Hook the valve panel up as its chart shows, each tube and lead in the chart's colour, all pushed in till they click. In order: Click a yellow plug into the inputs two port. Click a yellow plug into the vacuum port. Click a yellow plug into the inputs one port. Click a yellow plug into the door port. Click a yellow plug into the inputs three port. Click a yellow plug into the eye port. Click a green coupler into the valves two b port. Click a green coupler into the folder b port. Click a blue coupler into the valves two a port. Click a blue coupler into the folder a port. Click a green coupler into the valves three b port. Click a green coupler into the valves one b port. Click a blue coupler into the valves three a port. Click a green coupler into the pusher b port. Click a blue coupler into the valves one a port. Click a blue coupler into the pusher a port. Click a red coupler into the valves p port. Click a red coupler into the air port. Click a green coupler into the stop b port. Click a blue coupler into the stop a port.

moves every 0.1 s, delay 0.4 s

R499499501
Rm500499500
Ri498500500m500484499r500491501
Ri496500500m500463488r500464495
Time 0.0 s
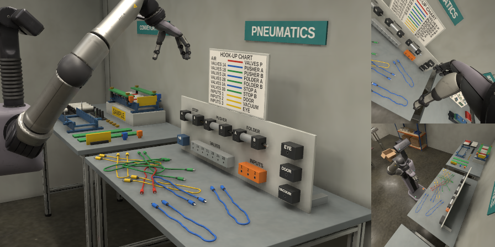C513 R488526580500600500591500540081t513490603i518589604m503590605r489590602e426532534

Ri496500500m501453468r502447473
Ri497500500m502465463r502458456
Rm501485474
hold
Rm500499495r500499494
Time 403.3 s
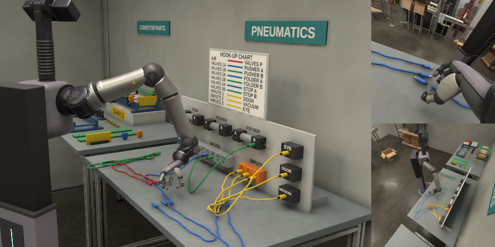C513 R489650614515587452405500469019t514518591i514561591m505536562r492534555e470548643

Rt500490502
hold
Rt499498500
Rt499498500
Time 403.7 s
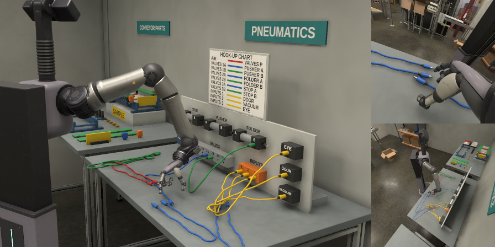C513 R489650614515587452405500469055t513495604i513588604m505536562r492534555e470548643

hold
hold
hold
hold
hold
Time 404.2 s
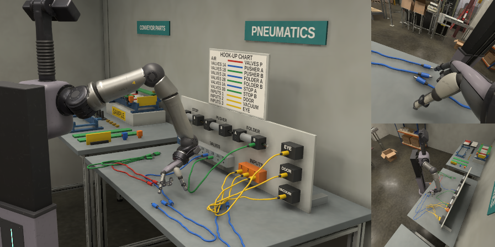C513 R489650614515587452405500469061t512490603i513589604m505536562r492534555e470548643

R495500499500500501500
R488500495499500502500
R479500490499499504500
R471500486498499506500
R467500484498499508500
R466501483497499508500
R471504486497499507500
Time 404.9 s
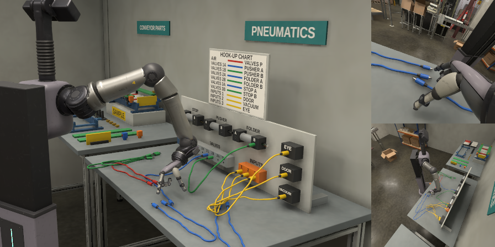C513 R486650612514587452405498469061t512490603i513589604m505536562r492534555e470548643

R480509491
R490513495499500502500
R496515498
R502513500
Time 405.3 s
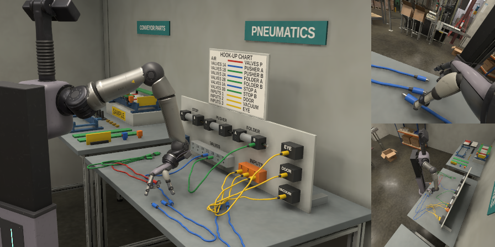C513 R475651607507586450406489468061t512490603i513589604m505536562r492534555e470548642

R507509501
R511505502
R514501502
R515500502
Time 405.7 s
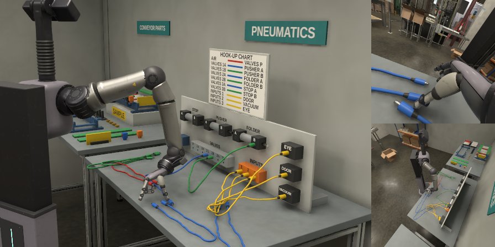C513 R473655605505586449406487468061t512490603i513589604m505536562r492534555e471552641

R516499503
R516499503
R516499504
R511496502500500500500
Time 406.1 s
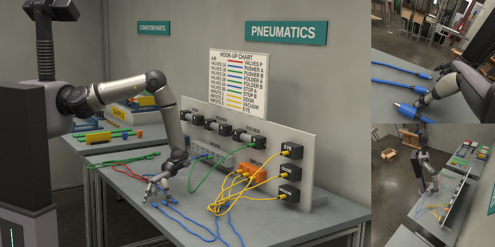C513 R477657606505586449406486468061t512490603i513589604m505536562r492534555e472554640

R505490501
R503485503500499499500t500508501i499490499
R506484507501498498500t501512497i500484491
R514487512501497496500t500512494i500485488
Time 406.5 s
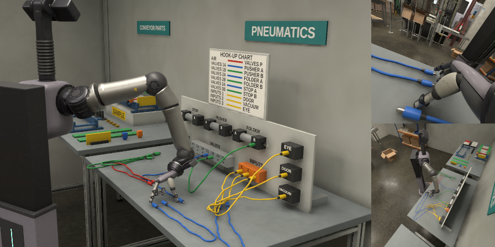C513 R483657607505586449406486468061t512490603i513589604m505536562r492534555e472556640

R520491516502496495500i501490489
R524494519502496494500i501490495
R526495520503495494500t496493495i501490498e499498510
R525495519502495494500t500499499i500495498m500500499r500500499
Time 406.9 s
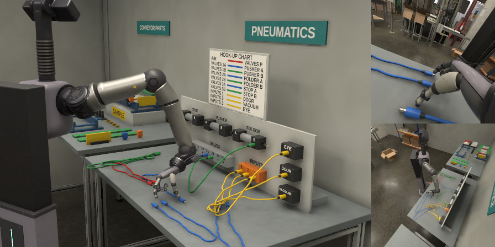C513 R486652609508586450407489466040t512502602i513572597m505536562r492534555e471552641

R523496518502495494500t499491499i500497500m500501500r500499500
R517496514502497495500t500498497i500498500m500500501
R509498508t500507488m500500501
Rt500510488i500499500
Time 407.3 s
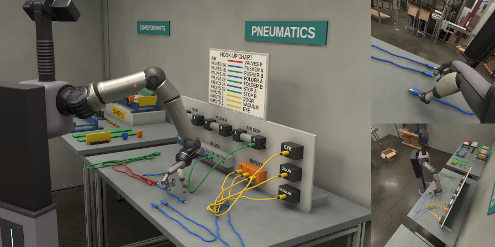C513 R495650615516587453408496461031t513505602i514561591m505536562r492534555e471551644

Rt500509491r500501500
Rt500507496
Ri501495499m500500499
Rt501513497i503486495m500500497r500500498
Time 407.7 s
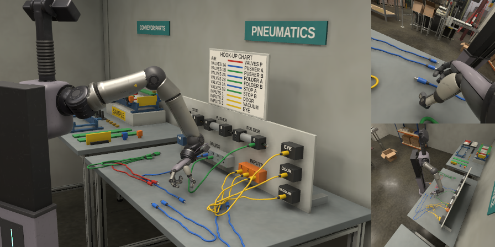C513 R499650619521587455409500459025t513510594i514559591m505537563r492533555e471551645

Rt501503500i500501500m500500499r500499500
R499500499500498500500m500500501r500500501
R498503496500496500500r500500501
R497507491499493500500i499503501
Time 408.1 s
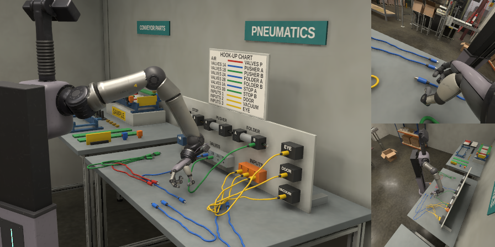C513 R499650619521587455409500459014t513519590i515553590m505537562r492534555e471551645

R496513485499491500500
R495516483499490500500
R496518486500491500500
R497517491500494500500
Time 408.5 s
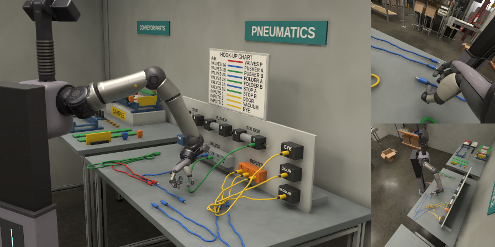C513 R499651617523587456411500455016t514519590i514559591m505537562r492534556e471551645

R498516496
R499513498
R499510500
hold
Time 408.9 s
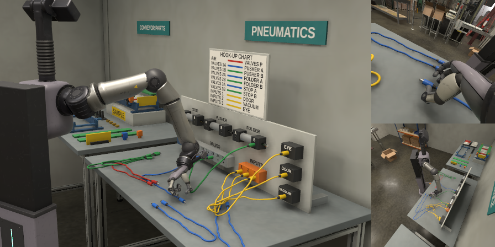C513 R498657612527587458416500446016t514519590i514559592m505537562r492534556e472555645

R499502501
hold
Rt500504500i500496500
Rt500505500i500495500
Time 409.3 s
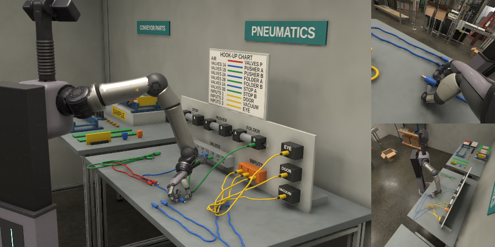C513 R498661612527586458416500446016t514519590i514559592m505537562r492534555e473558645

Ri501495500
Ri500495500
Rt500502500i500495500
Rt500502500i500495500
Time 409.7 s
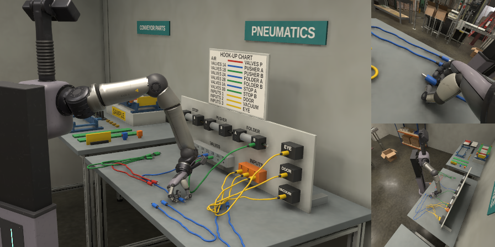C513 R498661612527587458416500445012t514522590i514556592m505537562r492534555e473558645

Rt500503500i501495500
Rt500503500i500499500
Rt501503498i501495497
Rt502513493i503486491m500500498r500500498
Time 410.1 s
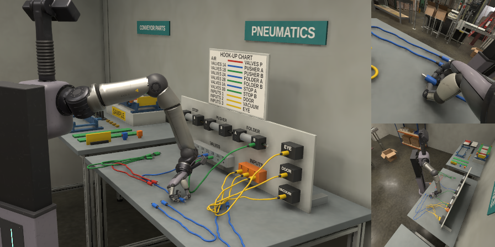C513 R498661612527587458416500446006t514525590i515551592m505537562r492534555e473558645

Rt503521487i505479485m500500497
Rt503523485i505478483r500500497
R499499500i505479484m500500497
Rt502520489i504482488r500500498
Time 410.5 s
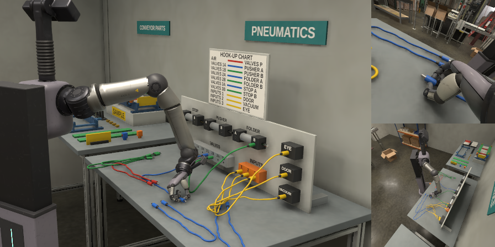C513 R498661612527587458416500446003t515527590i515548591m505537562r492534555e473558645

Rt502515492i503485491m500500497r500500498
Rt501511495i502489494r500500498
Rm500500497r500500498
Rr500500498
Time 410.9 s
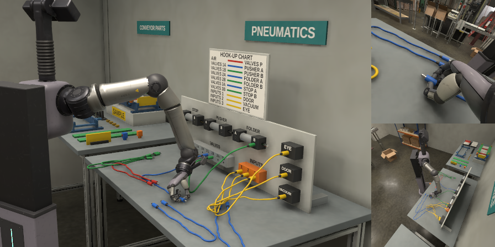C513 R498661612527587458416500446002t515528590i516548591m505537558r492534552e473558645

hold
Rm500501498r500501498
hold
hold
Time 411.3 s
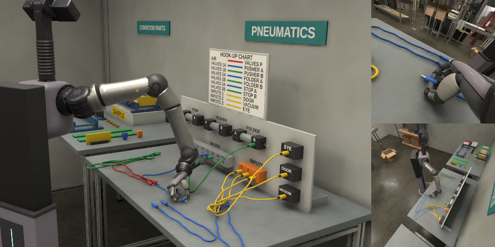C513 R498661612527587458416500446002t514527590i517548592m505537555r492534549e473558645

hold
Rr500501499
hold
R499496500500499500500
R500492499
R502484496499499499500
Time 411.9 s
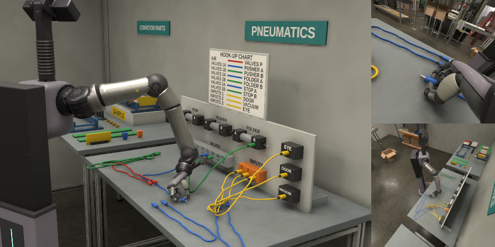C513 R498661612527587458416500446003t514527590i517548592m505538553r492536547e473558645

R504477493499498499500
R507471489498497498500
R508468485497496498500
R510466484496495498500
R510465485495494497500t503513493i501487492
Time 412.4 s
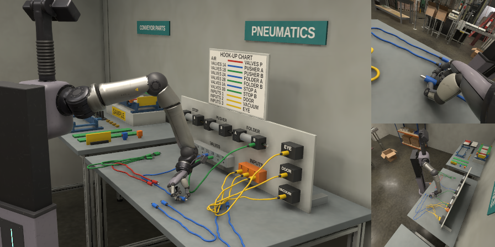C513 R499658611528586458417500445003t514527590i517548592m505538553r492536547e472555645

R509463489494491496500
R507461493493488494500t504515492i502485491e486474520
R505459497492486493500t503517490i503483489e482473527
R505457499492485492500t502515492i502486491
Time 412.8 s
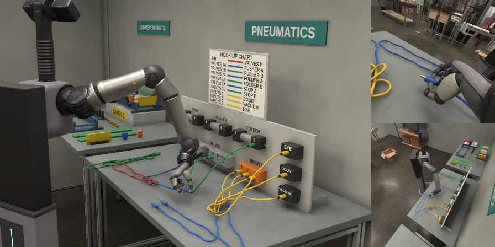C513 R502647606532584457420500441003t514527590i517548592m505538553r492536547e469547645

R505457500492484492500t501511495i502489494r499501500
R505457500493483492500
R504458501494483492500
R505459502495483492500i500488493
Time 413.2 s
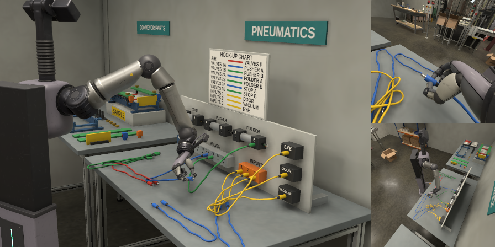C513 R505634604544578456429500430003t516527590i515547592m505538553r492536547e463537652

R505464506495484494500
R506472510496484495500
R508482517498483496500
R508490522499483497500e486501526
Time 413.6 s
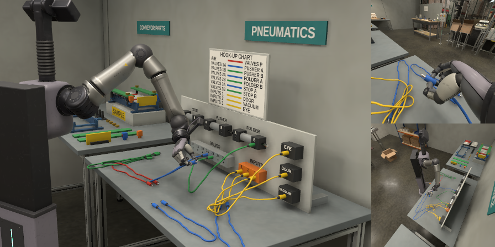C513 R508619604559570460444500417003t516527590i518547592m505538553r491537547e455529661

R508495526500483499500e488502524
R508497528500483501500
R509498528500483502500
R509497527501483504500
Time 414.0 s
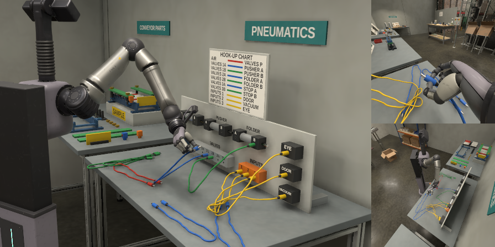C513 R511610609571564472464500407003t516527590i518547592m505538553r491537547e448526669

R510497527501483505500
R510496527501483507500
R510496528500483509500
R511496528500483510500
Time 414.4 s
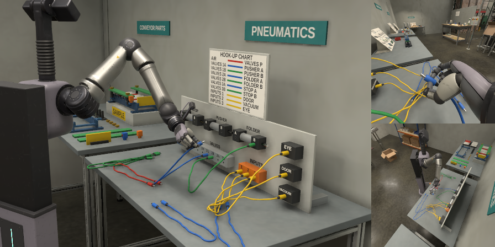C513 R514609618574565485481499402003t516527590i518547592m505538553r491537547e444526675

R511496528499483511500
R511496528499483512500
R511496528498483513500
R512497529497483515500
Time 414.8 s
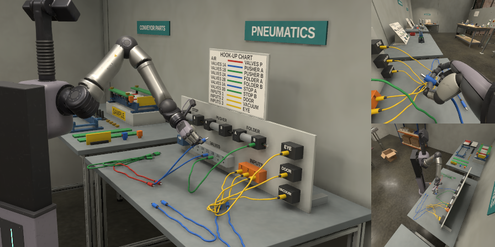C513 R518609628570572500500499400003t516527590i518547592m505538553r491537547e441524675

R515501531496483516500t502511495i500488492
R518507533496483516500t502513494i501487491
R524513535495484515500t502515492i501485489
R528517535495486513500t502518491i503483488
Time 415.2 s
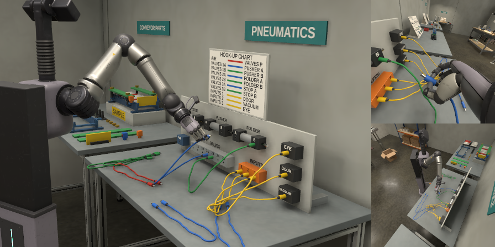C513 R521608638558581511520499402003t516527590i518547592m505538553r491537547e441521670

R531516531495489510500t502520489i504482487
R529512524497493507500t502522487i505480485
R523506516t502523485i505479482
R515502510500498501500
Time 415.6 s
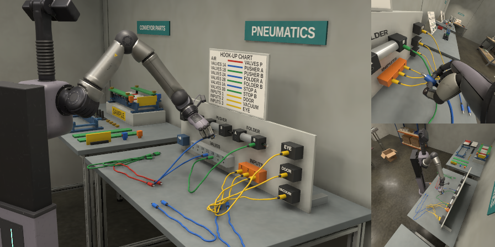C513 R528611649539591516539500408003t517527590i516547592m505538553r491537547e449521657

hold
R502499502t502521487i505480484
Rt501517491i504483488m500500499r500500499
Rt500512494i503486491m500501498
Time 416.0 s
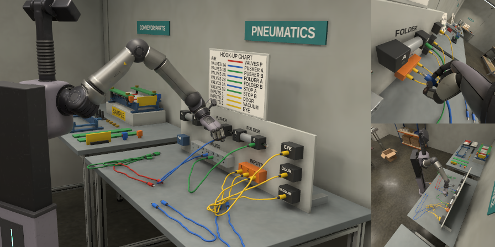C513 R537616657530594515546500411002t517528590i515547592m505538553r491537547e456528654

Rt500510495i503488493m500501499
hold
Rm500500501r500500501
hold
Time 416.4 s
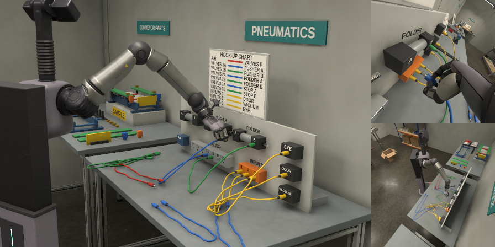C513 R539616658530594516546500411002t517528590i515548592m505538552r491537546e457529654

hold
hold
hold
hold
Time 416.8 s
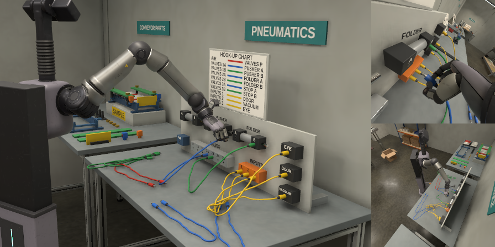C513 R539616658530594516546500411004t517527590i515547592m505539552r491537546e457529654

hold
hold
hold
hold
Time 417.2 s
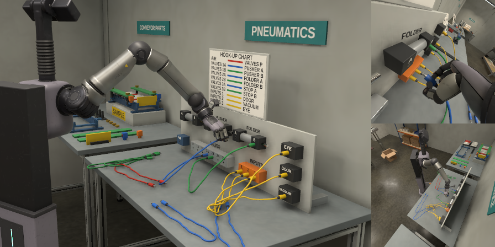C513 R539616658530594516546500411004t517527590i515547592m505539552r491537547e457529654

hold
hold
hold
Rt499511495
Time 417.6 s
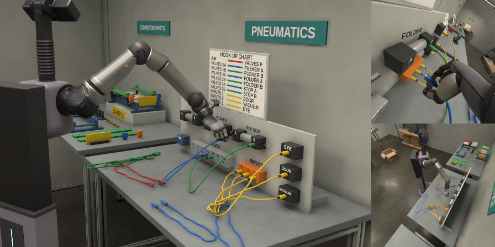C513 R539616658530594516546500411004t517527590i515547592m505539552r491537547e457529654

hold
hold
hold
hold
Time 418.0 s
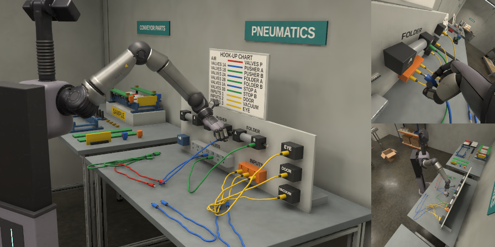C513 R539616658530594516546500411004t517527590i515547592m505539552r491537547e457529654

hold
hold
hold
hold
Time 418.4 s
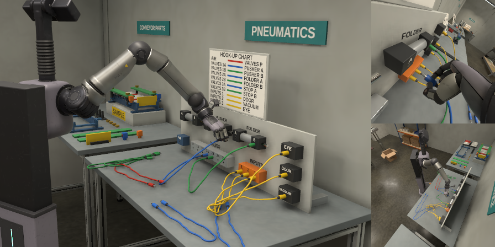C513 R539616658530594516546500411004t515527590i515547592m505539552r491537547e457529654

hold
hold
hold
hold
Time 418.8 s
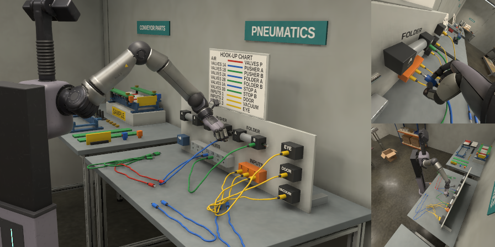C513 R539616658530594516546500411004t515527590i515547592m505539552r491537547e457529654

hold
hold
hold
hold
